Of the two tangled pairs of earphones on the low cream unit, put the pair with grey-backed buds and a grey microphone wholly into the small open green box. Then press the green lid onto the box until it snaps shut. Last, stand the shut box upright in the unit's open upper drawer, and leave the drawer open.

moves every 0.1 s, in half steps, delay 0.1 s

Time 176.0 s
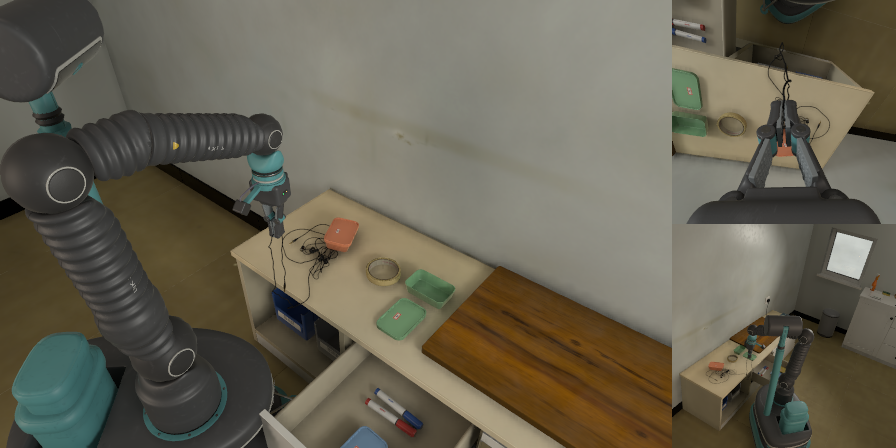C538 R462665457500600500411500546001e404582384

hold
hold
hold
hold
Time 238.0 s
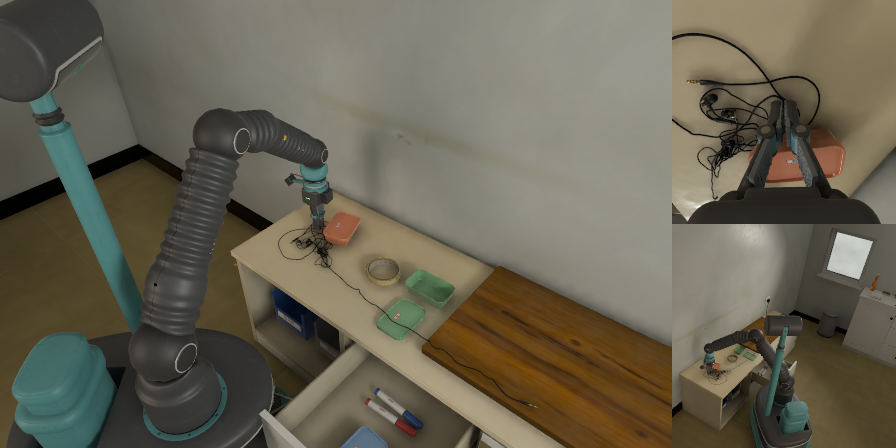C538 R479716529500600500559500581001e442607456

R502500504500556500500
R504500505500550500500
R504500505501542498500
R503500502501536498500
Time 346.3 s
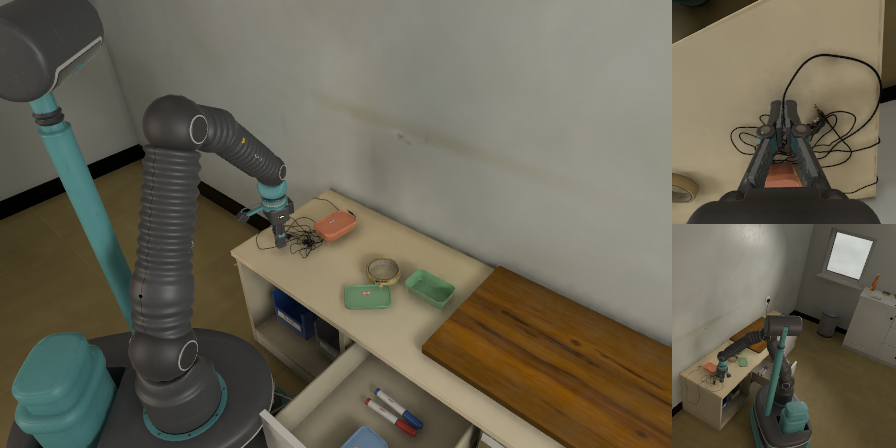C538 R453714507500600500453500588001e428592439

R499476537500532500500
R498488542500536500500
R496494545500536500500
R496496545500536500500
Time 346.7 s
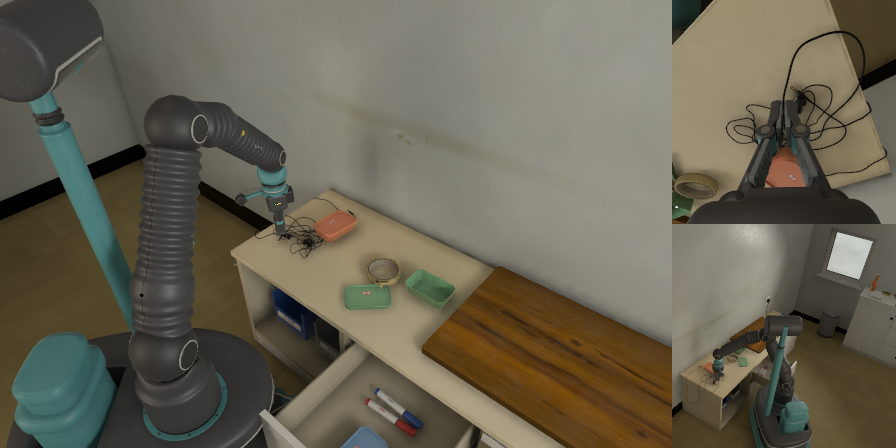C538 R453709515500600500476500597001e428593441

R497498543500538500500
R500502543500538500500
R501506538500536500500
R503510532502536501500
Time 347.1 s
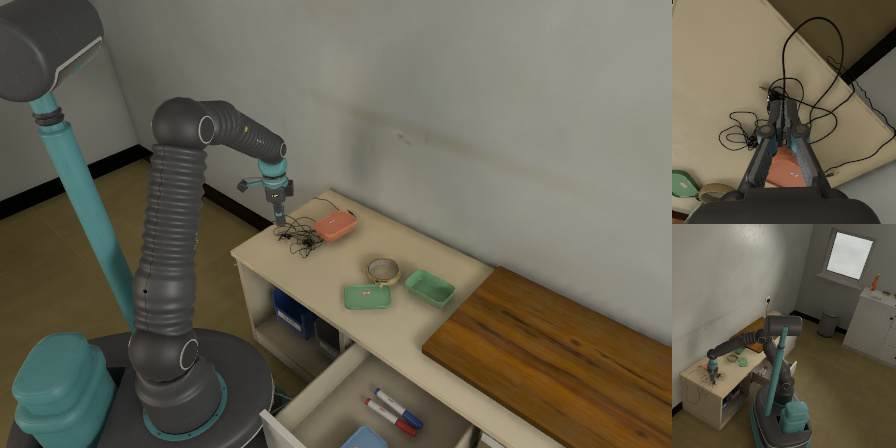C538 R453709525500600499503501600001e428597447

R504514528503536500500
R505516524501536498500
R505516524500536500500
R506518522500534500500
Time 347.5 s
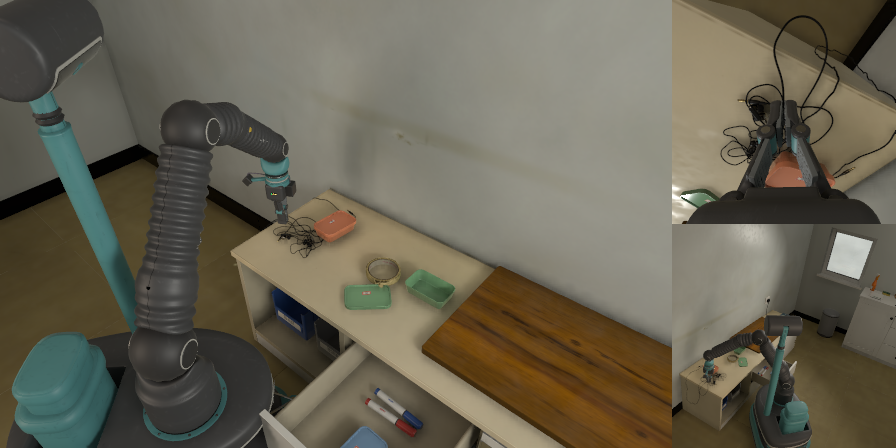C538 R453712530500600500529500596001e430601453

R507514518500526500500
R503510512500518500500
R502504507503510500500
hold
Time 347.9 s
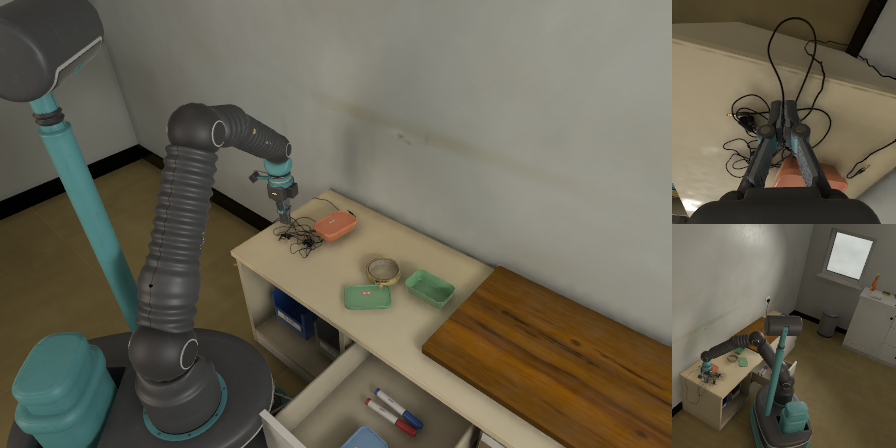C538 R454715534500600500545500589001e431604457

R501500498500502500500
hold
hold
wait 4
R500506500
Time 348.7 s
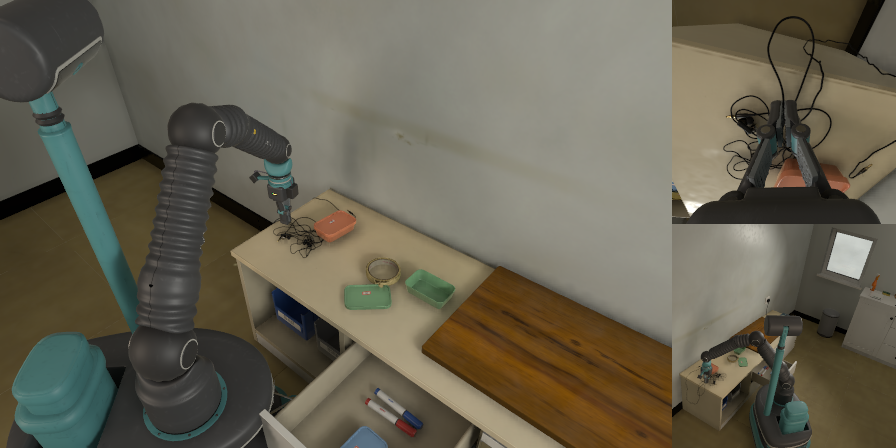C538 R455715534500600500546500589001e431604457

R500510500500500500511
R498508499
hold
hold
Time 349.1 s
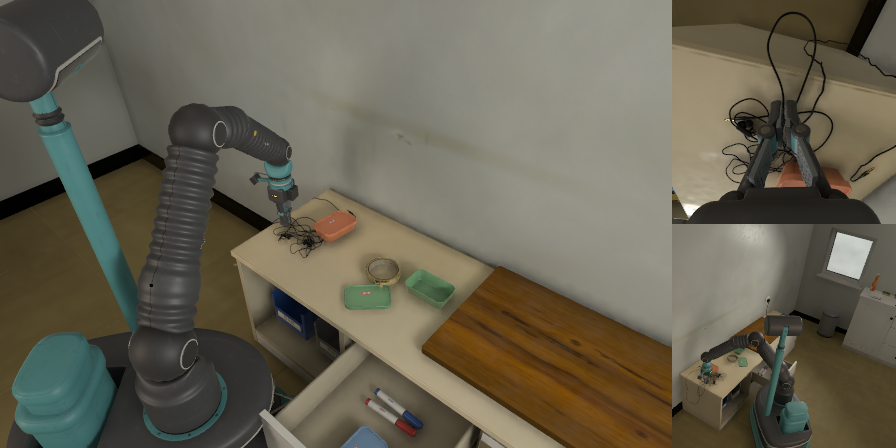C538 R454717534500600500546500589001e431604457

hold
hold
R500496500500500500528
R501480498500498500500
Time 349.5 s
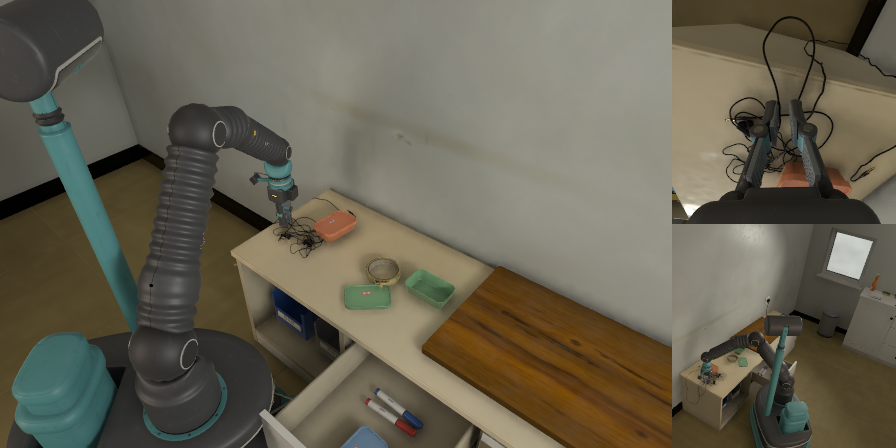C538 R454716534500600500546500589014e431604457

R502464494500496500500
R501468488500486500500
R499484482500474500500
R500496477500466500500
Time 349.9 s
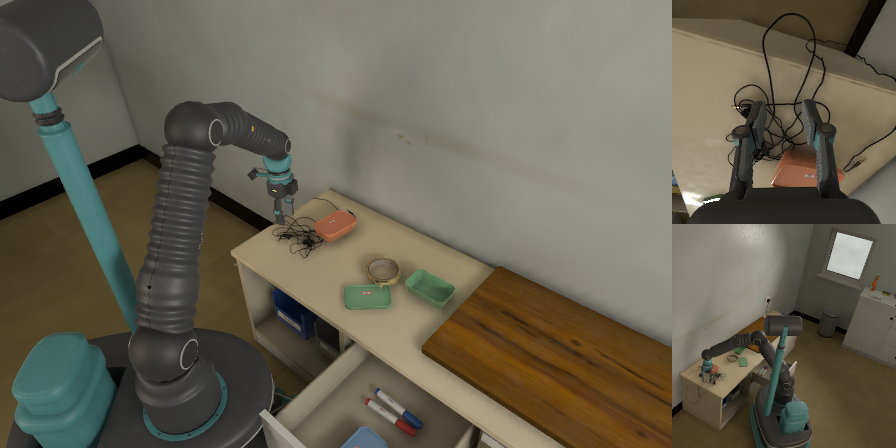C538 R455711532500600500540500592040e430602454

R501498473500464500500
R502498471500464500500
R501498473500464500500
R502500474500466500500
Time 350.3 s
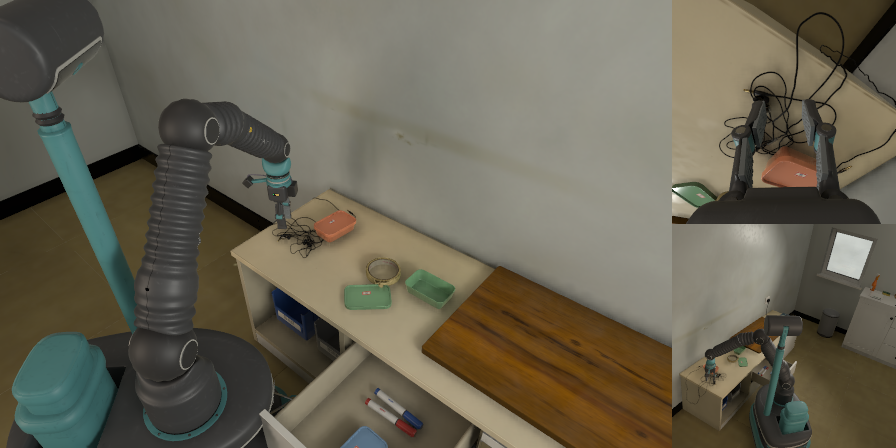C538 R455711527500600500515500599040e430599450

R502500474500468500500
R501500478500474500500
R499498484500480500500
R500498493
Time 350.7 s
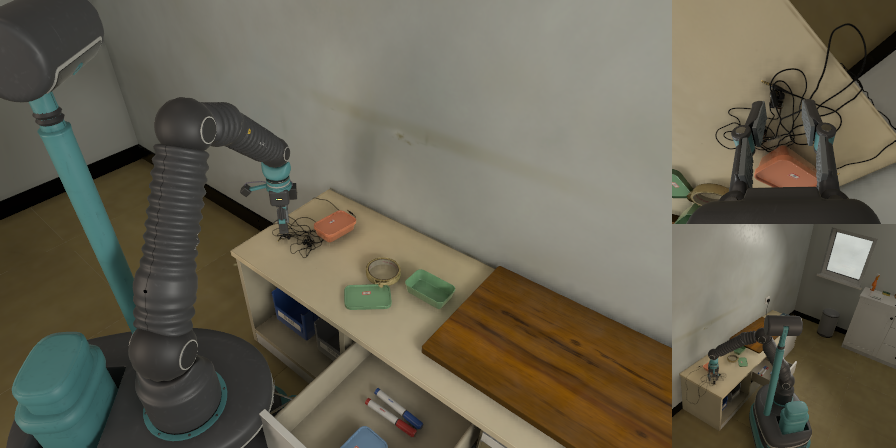C538 R455711522500600500493500600040e430597447

hold
hold
hold
R490506493500498500474
R484512485500496500500
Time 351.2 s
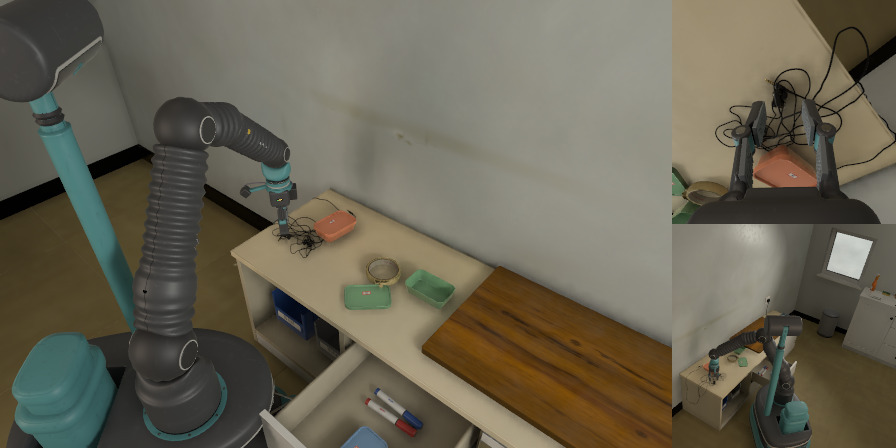C538 R455711521500600500490500600040e430597446

R487508487
R494502495
hold
R500500500
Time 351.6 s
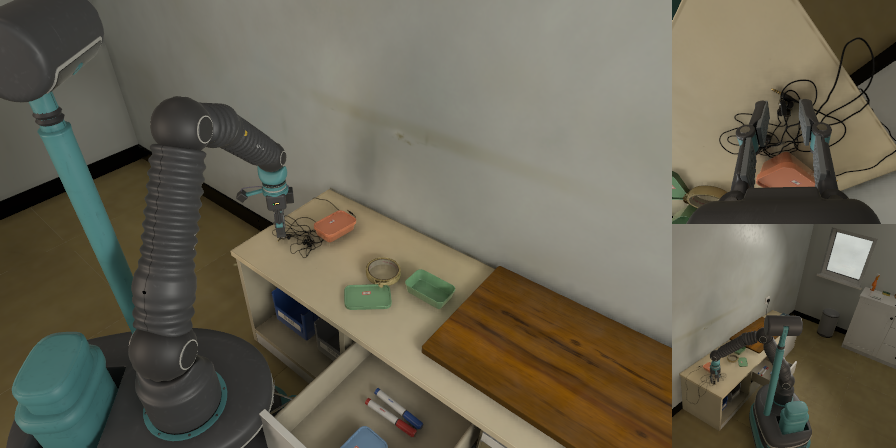C538 R453712519500600500489500599026e428596446

hold
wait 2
R500500500
R500508500
R500516500
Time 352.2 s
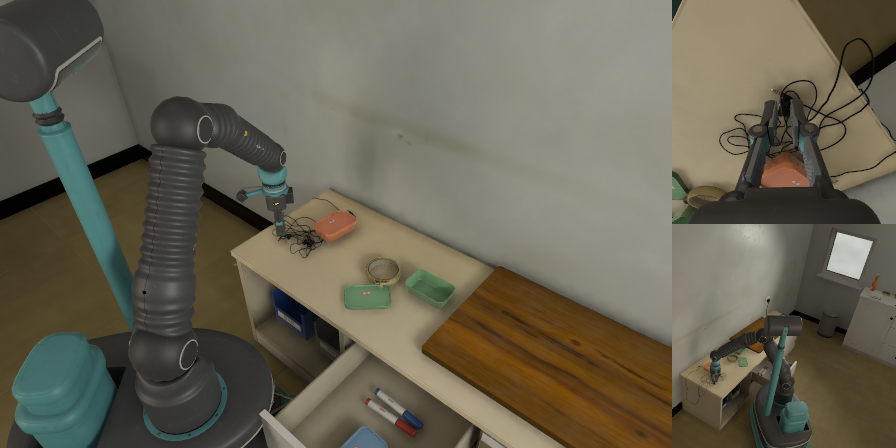C538 R453712519500600500489500599014e429596446

R500518500
R500516500
R500510500
hold
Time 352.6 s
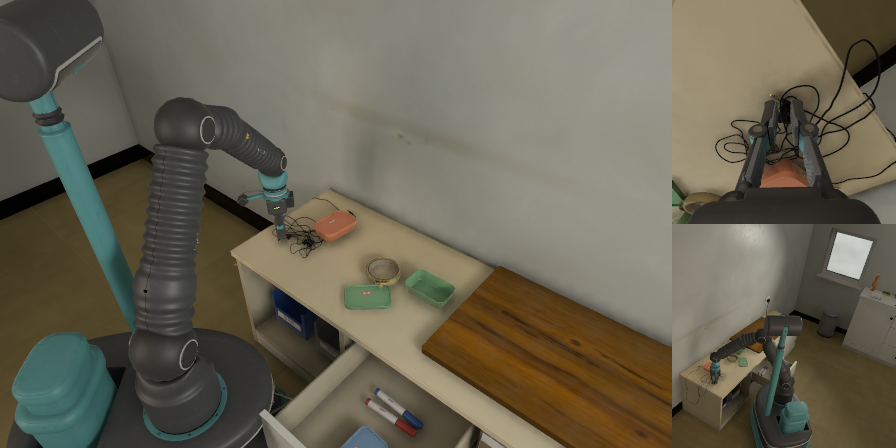C538 R453716519500600500489500599014e429597447

hold
R500500500500500500486
hold
hold
hold
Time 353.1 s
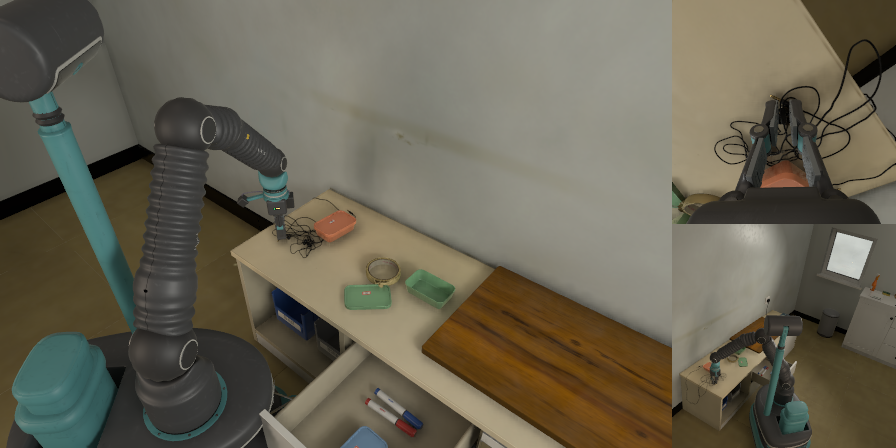C538 R453716519500600500489500599008e429597448

hold
hold
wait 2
R499492504500506500500
R498484509500514500500
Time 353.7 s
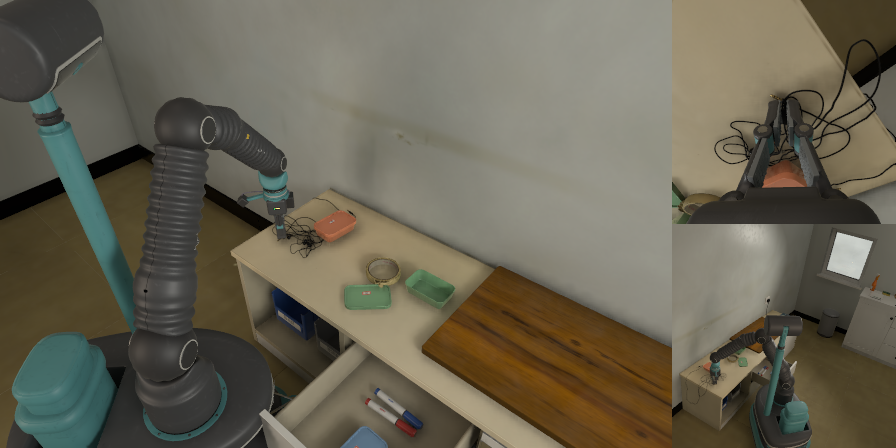C538 R453716519500600500489500599006e429597448

R497482510500518500500
R498486509500516500500
R499492504
hold
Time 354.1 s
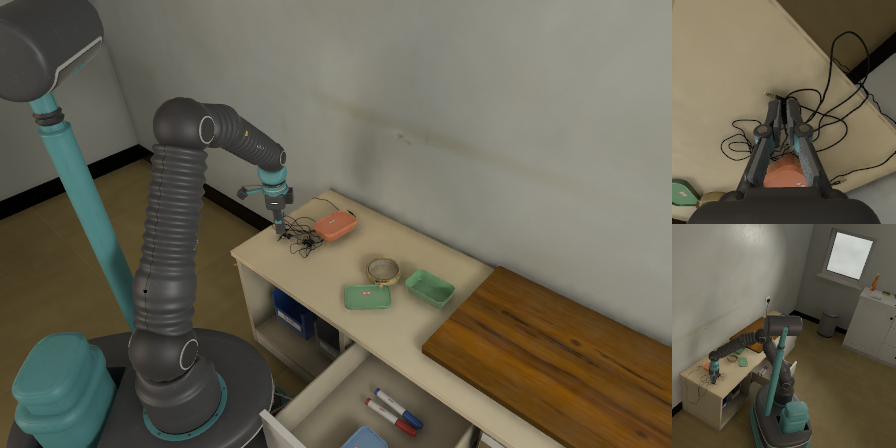C538 R452713521500600500500500600006e429597447

hold
hold
R499500504500508500500
R500502510500516500500
R499504514500522500500
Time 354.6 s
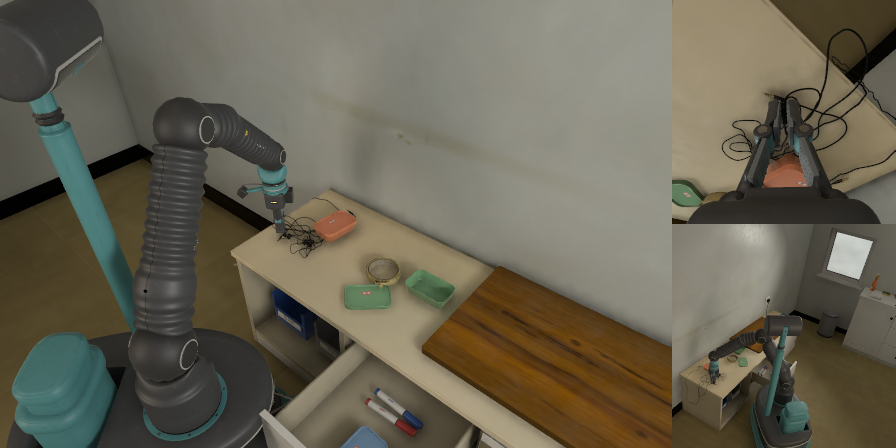C538 R452713522500600500504500600006e429597448

R499504517500528500500
R499504517500530500500
R499504517500530500500
R499504514500528500500
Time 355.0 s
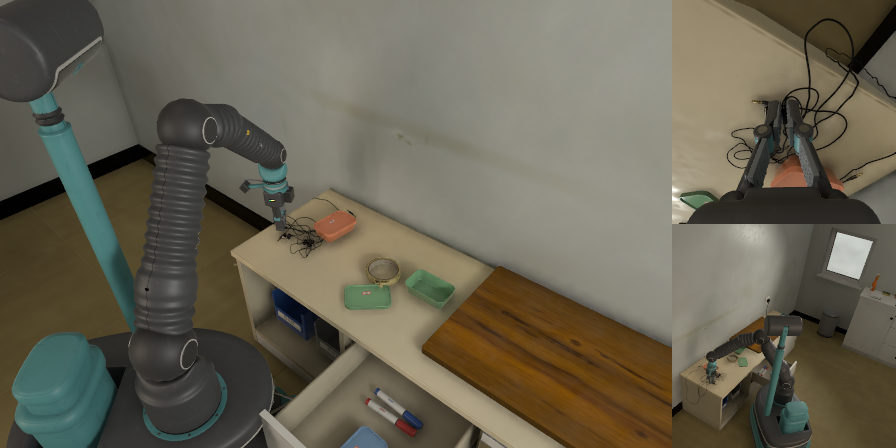C538 R452714526500600500524500597006e429599450

R500508513500524500500
R501516508500514500500
R501522506500506500510
R500514503500502500509
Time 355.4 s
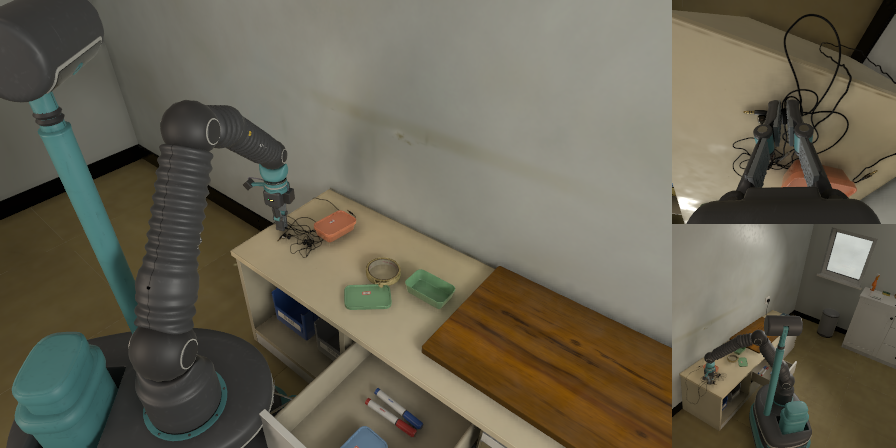C538 R452716528500600500537500593006e429601453

hold
R500500500
hold
hold
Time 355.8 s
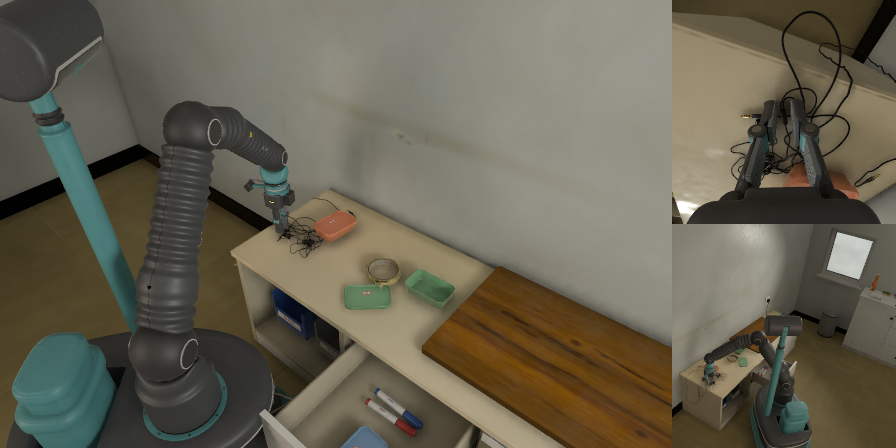C538 R452718528500600500538500592015e430602454

R500496500500500500525
R501478498
R504460495500504500500
R506464492500516500500
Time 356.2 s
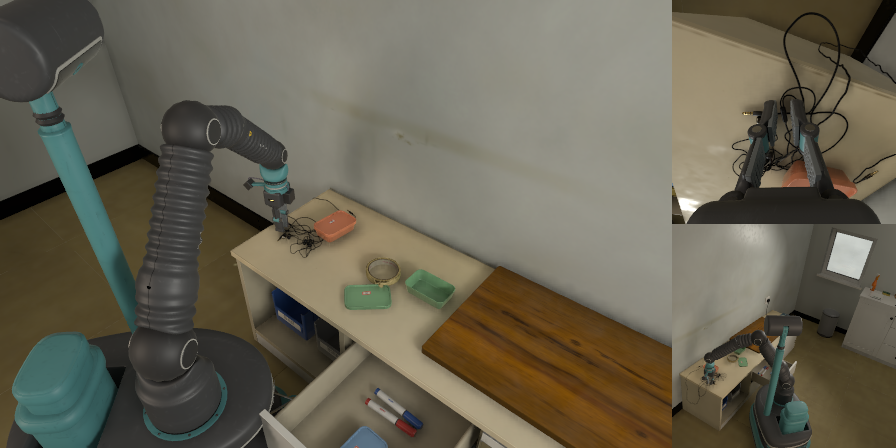C538 R452715528500600499538500592015e430601454

R509482489500528500500
R509496485500534500500
R512496481500538500500
R512496481500538500500
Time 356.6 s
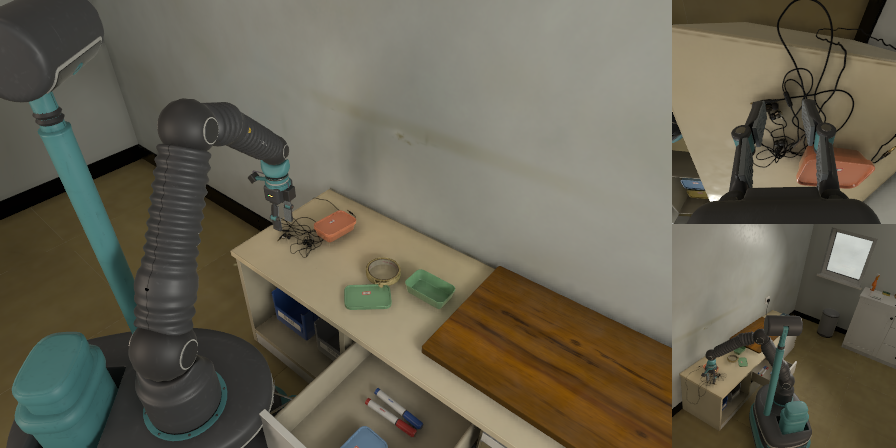C538 R454711525500600500556500583040e430599450

R513496483500538500500
R513498483500538500500
R512498481500536500500
R509498485500528500500
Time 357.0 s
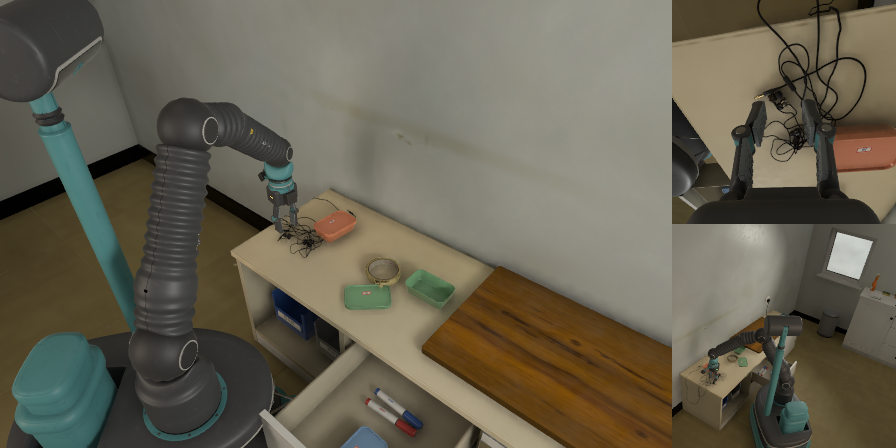C538 R457711522500600500577500564040e430597447

R507498490501520498500
R504500495
R501500498500504500500
hold
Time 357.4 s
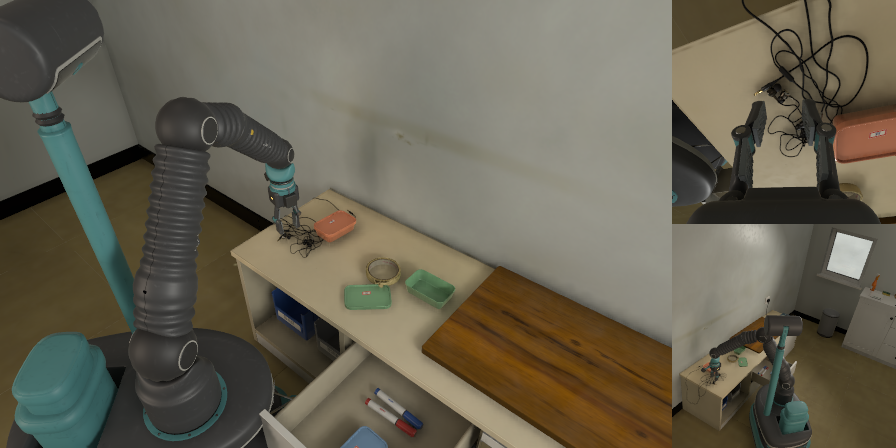C538 R458711520500600500584500554040e431596446

hold
R502502497500508500469
R506504495500516500500
R508504493500524500500
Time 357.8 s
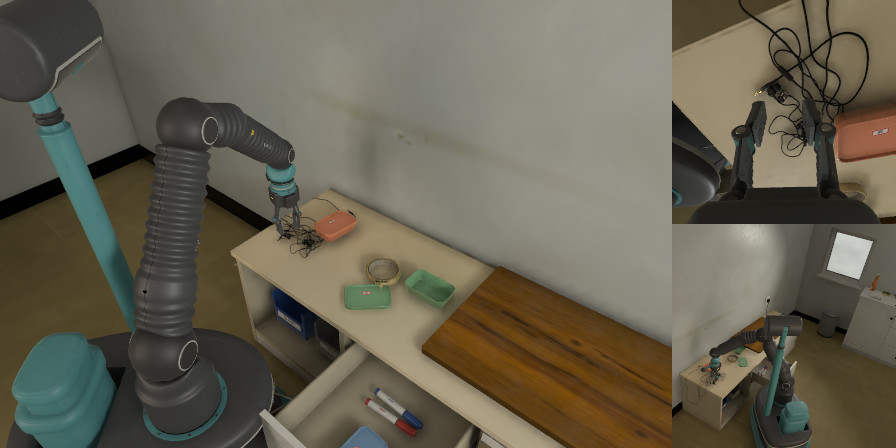C538 R458711519500600500586500550040e431597446

R508506493500530500500
R510506493500534500500
R510508493500534500500
R510508493500534500500
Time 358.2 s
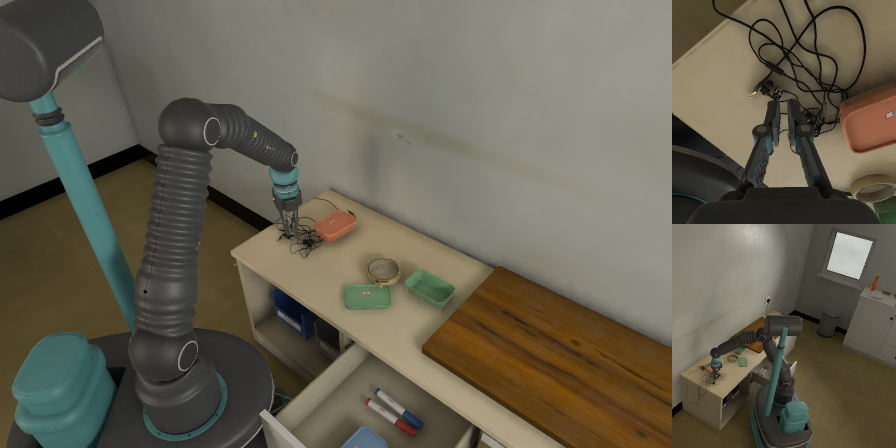C538 R460712518500600500595500530008e432597446

R510508493500536500500
R510506493500534500500
R510506493500532500500
R508506493500526500500
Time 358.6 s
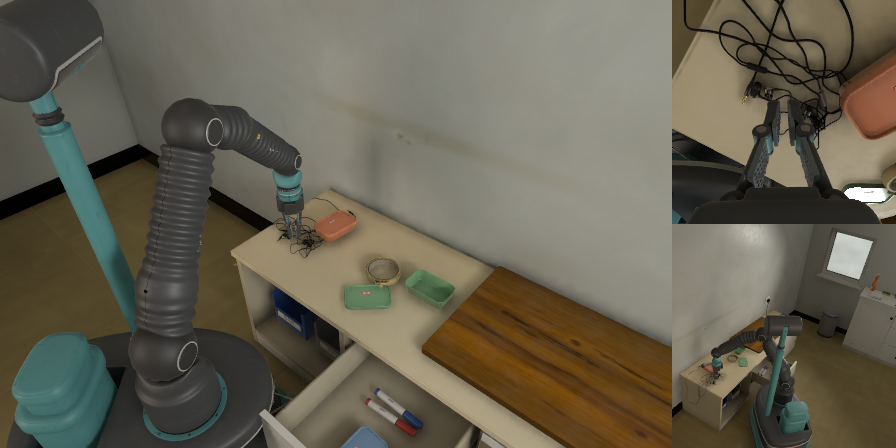C538 R463714517500600500600500505008e433597446

R504506495500518500500
R501510498
R501514498
R500518500
